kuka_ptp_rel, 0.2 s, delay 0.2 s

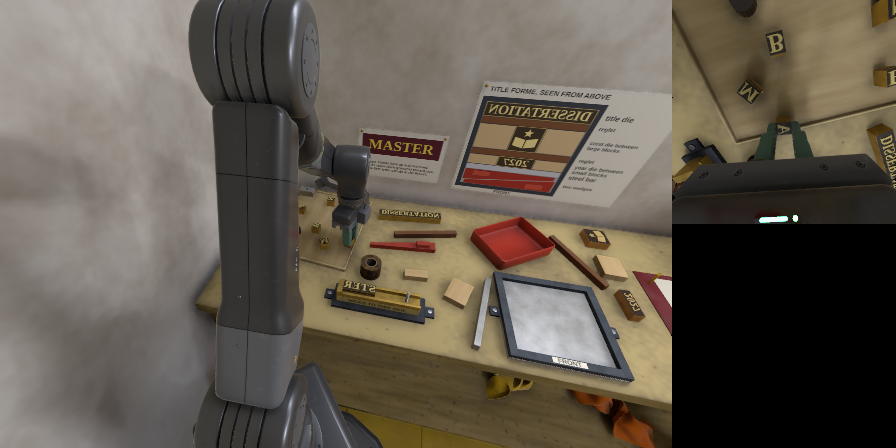R joints 38 35 94 0 51 -71, 381 -330 34, 0 0 -100, 54 -84 0, 21. Torso joints 378. Camera -96 -40 605, 65 -34 -68, -46 -89 0

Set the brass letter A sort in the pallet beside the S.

PTP_REL {A1 0.34, A2 -2.39, A3 -0.33, A4 0.04, A5 2.78, A6 -0.64}
GRIP(0.0)
